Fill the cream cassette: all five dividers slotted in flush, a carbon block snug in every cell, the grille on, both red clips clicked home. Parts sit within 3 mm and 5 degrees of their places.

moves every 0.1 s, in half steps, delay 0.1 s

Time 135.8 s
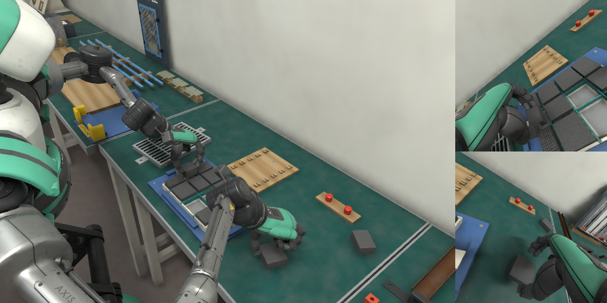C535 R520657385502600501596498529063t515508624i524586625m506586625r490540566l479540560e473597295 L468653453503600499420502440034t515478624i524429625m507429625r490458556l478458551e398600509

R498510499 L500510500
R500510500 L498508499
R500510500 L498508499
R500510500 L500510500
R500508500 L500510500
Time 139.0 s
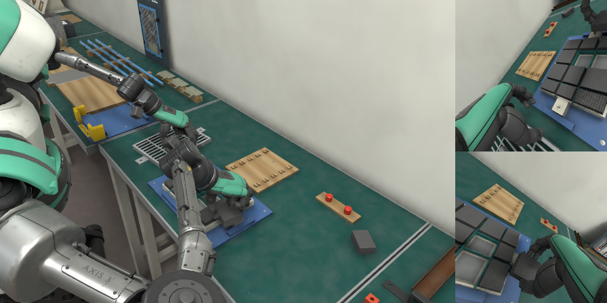C535 R493649409502600501587498548044t514516624i523576625m506576625r490541557l479541552e482600311 L458652476502600499400502495048t515485625i524422626m507422625r490460566l479461559e358590514

R442500549500486500500e516506556 L478498561501562496500
R450500545500488500500m500494499r500501499e514506555 L477498562501562496500
R453502540500492500500e511510553 L476500564500562497500
R464506533502494501500 L477502565500560497500
R474510523500496500500 L477502565500554497500
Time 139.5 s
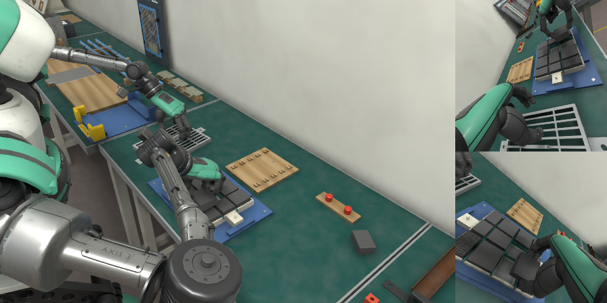C535 R479649421502600501581498559044t514516624i523576625m506576625r490542556l478542551e486602325 L452652492503600498412504548048t515485625i524422626m507422625r490460566l479461559e349588512

R485510511 L479512549498540499500
L488522531498524499500
R500500500 L494522515500512500500
hold
hold
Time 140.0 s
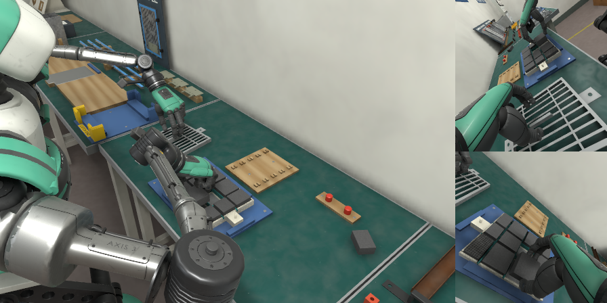C535 R475651425502600501580498560044t514516624i523576625m506576625r490542556l478542551e486604329 L448655503504600495430506571048t515485625i524422626m507422625r490460566l479461559e352589513

hold
hold
hold
R498500499502498501500
R497502498
R497506498
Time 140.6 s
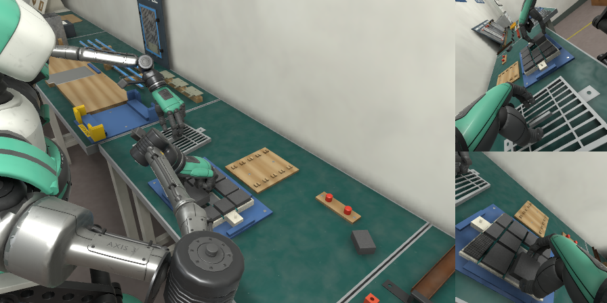C535 R475651424501600502580498561044t514516624i523576625m506576625r490542556l478542551e486604328 L448656503503600496431505572048t515485625i524422626m507422625r490460566l479461559e352589513

R498508499
R500510500
R500510500
R500510500
R500510500
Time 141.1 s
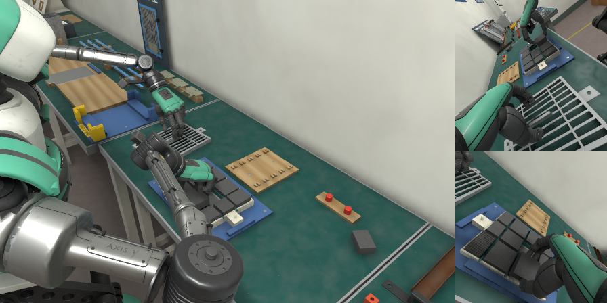C535 R475654424501600502579498561044t514516624i523576625m506576625r490542556l478542551e486605328 L448656503503600496431505572048t515485625i524422626m507422625r490460566l479461559e352589513

R500510500
R500510500
R500510500
R500510500
R500510500502500501500
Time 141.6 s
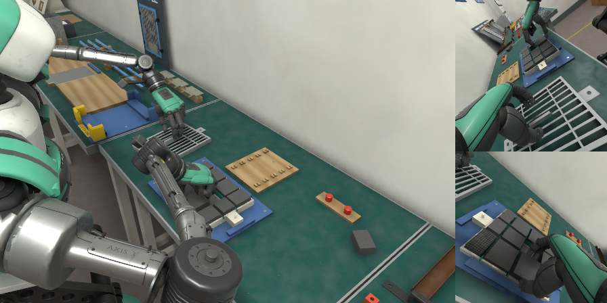C535 R475656424501600502579498561044t514516624i523576625m506576625r490542556l478542551e485606328 L448656503503600496431505572048t515485625i524422626m507422625r490460566l479461559e352589513

R500510500
hold
R498502499
hold
hold
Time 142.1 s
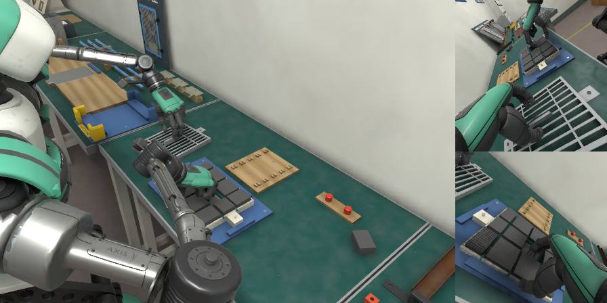C535 R475658424501600503579498561044t514516624i523576625m506576625r490542556l478542551e485607327 L448656503503600496431505572048t515485625i524422626m507422625r490460566l479461559e352589513

hold
hold
hold
hold
Rt500506500i500497500m500497500 Lt500494500i500506500m500506500
Rt500501500i500499500m500499500 Lt500488500i500512500m500511500
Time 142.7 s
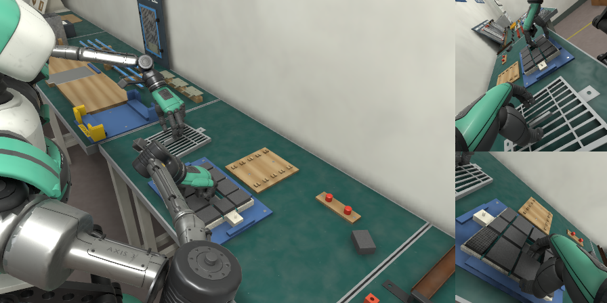C535 R475658424501600503579498561044t514516624i523576625m506576625r490542556l478542551e485607327 L448656503503600496431505572048t515485625i524422626m507422625r490460566l479461559e352589513

Rt500499500i500501500m500501500 Lt500488500i500513500m500512500
Rt500499500i500502500m500502500 Lt500498499i500502499m500501499
Rt500498500i500503500m500503500 Lt501493498i499504499m500504499r500500499l500500499
R501496498t500497500i500503500m500503500 Lt500496500i500502500m500503500r500500501l500500501
R504480498t500495500i500505500m500505500r500500503l500499503 Lt500495500i500504500m500504500r500500499l501500500
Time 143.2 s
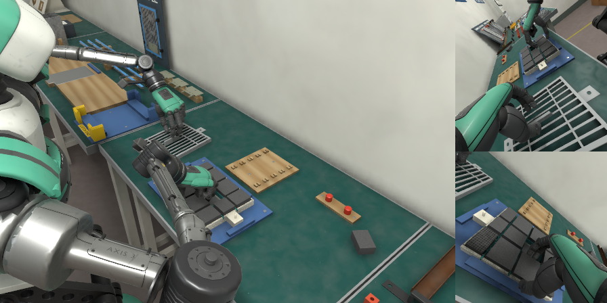C535 R475658424501600503579498561049t514514625i524578625m506578625r490542556l478542551e485607327 L448656503503600496431505572028t515475624i524432625m507431625r490460566l479461559e352589513

R515464496t501497500r500499504 Lt500494499i500504499m500503499r500500498l500500498
R547464487498504499500m500503500r500498508l501498506e504470478 Lt500499500i500501500m500501500r500500501l501500500
R580476474498510499500l500499503 Lt500498500i500501500m500501500r500500501l500500501
R608490467500516500500 Lt500496499i500502500m500503500r500500499l500500499
R621496462500518500500r500500502l500500502 Lt500502500i500499500m500500501r500500501l500500501
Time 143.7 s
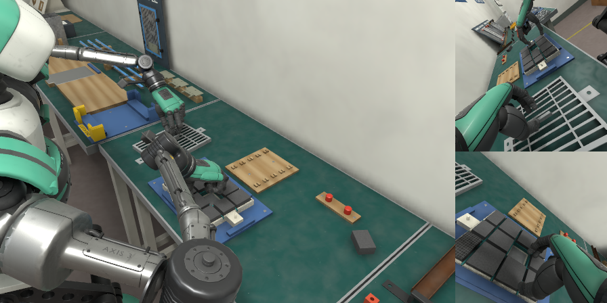C535 R484652422501600502581498558057t515510625i524583625m506583625r490540563l479540556e485603323 L448656503503600496431505572017t515469624i524437625m507436625r490460566l479461559e352589513

R628498460500522500500r500500502 Lr500500501
R628500460500526500500e495484476 Lr500500501l500500501
R627500461500528500500l500500502 Lt500502501m500499500
R628500460500528497500
R628500460500528497500
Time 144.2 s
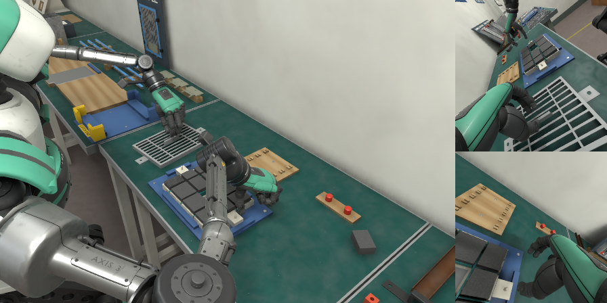C535 R515651412501600502591499541058t515510625i524583625m506583625r490540566l478540558e483599315 L448655503503600496431505572019t515470624i524436625m507436626r490460566l479461560e352588513

R628500460500528497500l501500501
R629498463498528499500e510494524
R629498463498528499500e512492534
R623498464500524497500e513494539
R615500465500520497500e511498543
